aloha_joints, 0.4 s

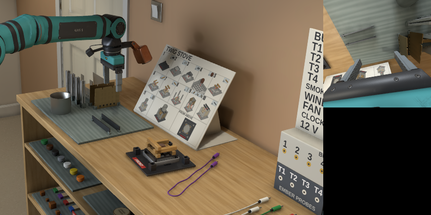R joints 0 5 91 -1 82 21, 717 -7 145, 2 -1 -100, 36 93 0, 94. Base. Camera -669 -1296 795, 74 56 -36, 62 -79 4
[0.007, 0.091, 1.593, -0.012, 1.435, 0.359, 0.85, 0.000, 0.000, 0.000]

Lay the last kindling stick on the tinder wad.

[-0.131, 0.195, 1.475, -0.005, 1.457, 0.483, 0.85, 0.000, 0.000, 0.000]
